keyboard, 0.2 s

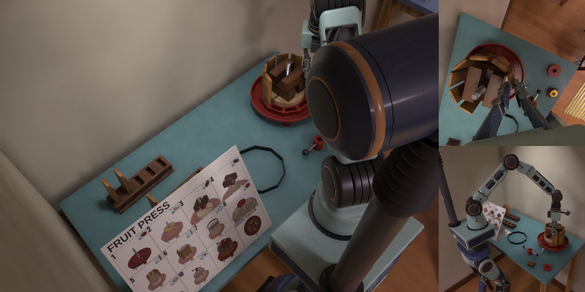R 236 961 949, 0 100 1, 98 0 -19, 13. Base. Camera 1919, -5 82 57, 100 7 0

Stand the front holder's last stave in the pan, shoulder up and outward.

> a11 r23 s9 q1
